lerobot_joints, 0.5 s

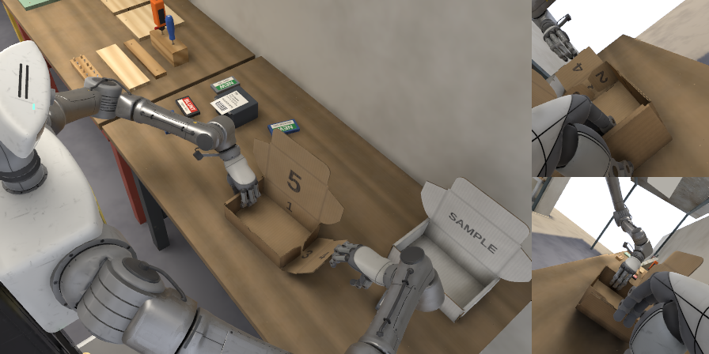R joints 37 56 -38 79 125 -76 -85, 587 -299 115, -4 37 -93, -9 92 37, 50, tips 13 18 134, 24 84 135, 7 85 135, -11 86 131. L joints 39 45 -60 103 80 -50 -38, 546 97 30, 0 -7 -100, -3 100 -7, 5, tips 17 -43 133, 24 -64 135, 6 -64 134, -12 -63 131. Torso joints 795. Base. Camera 61 -603 1176, 41 49 -77, 79 -61 3
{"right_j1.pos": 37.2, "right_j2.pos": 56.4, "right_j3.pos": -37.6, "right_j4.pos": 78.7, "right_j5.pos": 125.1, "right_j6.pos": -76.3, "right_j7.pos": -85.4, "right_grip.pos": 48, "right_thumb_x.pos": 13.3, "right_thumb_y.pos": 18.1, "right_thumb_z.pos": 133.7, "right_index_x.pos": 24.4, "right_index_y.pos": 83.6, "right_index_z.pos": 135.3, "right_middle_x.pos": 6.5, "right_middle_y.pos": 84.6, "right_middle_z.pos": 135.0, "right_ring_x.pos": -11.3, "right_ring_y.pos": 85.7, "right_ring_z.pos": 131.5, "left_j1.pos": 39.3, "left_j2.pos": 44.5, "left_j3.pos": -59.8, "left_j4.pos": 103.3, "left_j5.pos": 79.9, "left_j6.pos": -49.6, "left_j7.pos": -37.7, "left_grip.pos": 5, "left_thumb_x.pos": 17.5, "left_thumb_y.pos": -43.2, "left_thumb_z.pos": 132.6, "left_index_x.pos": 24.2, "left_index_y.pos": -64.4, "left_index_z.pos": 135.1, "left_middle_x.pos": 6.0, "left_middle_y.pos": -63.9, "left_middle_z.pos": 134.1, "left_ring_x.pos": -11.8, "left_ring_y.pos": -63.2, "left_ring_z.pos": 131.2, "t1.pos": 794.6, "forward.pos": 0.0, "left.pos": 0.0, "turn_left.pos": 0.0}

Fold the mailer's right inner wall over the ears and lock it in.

{"right_j1.pos": 36.1, "right_j2.pos": 52.5, "right_j3.pos": -38.0, "right_j4.pos": 73.8, "right_j5.pos": 123.0, "right_j6.pos": -76.6, "right_j7.pos": -89.1, "right_grip.pos": 49, "right_thumb_x.pos": 12.8, "right_thumb_y.pos": 17.0, "right_thumb_z.pos": 133.9, "right_index_x.pos": 24.5, "right_index_y.pos": 83.8, "right_index_z.pos": 135.5, "right_middle_x.pos": 6.6, "right_middle_y.pos": 85.0, "right_middle_z.pos": 134.9, "right_ring_x.pos": -11.3, "right_ring_y.pos": 86.4, "right_ring_z.pos": 131.4, "left_j1.pos": 39.3, "left_j2.pos": 44.4, "left_j3.pos": -59.9, "left_j4.pos": 103.2, "left_j5.pos": 79.9, "left_j6.pos": -49.6, "left_j7.pos": -37.8, "left_grip.pos": 0, "left_thumb_x.pos": 17.5, "left_thumb_y.pos": -53.4, "left_thumb_z.pos": 129.3, "left_index_x.pos": 23.2, "left_index_y.pos": -55.4, "left_index_z.pos": 132.0, "left_middle_x.pos": 6.2, "left_middle_y.pos": -60.1, "left_middle_z.pos": 132.4, "left_ring_x.pos": -11.8, "left_ring_y.pos": -62.0, "left_ring_z.pos": 130.9, "t1.pos": 794.6, "forward.pos": 0.0, "left.pos": 0.0, "turn_left.pos": 0.0}
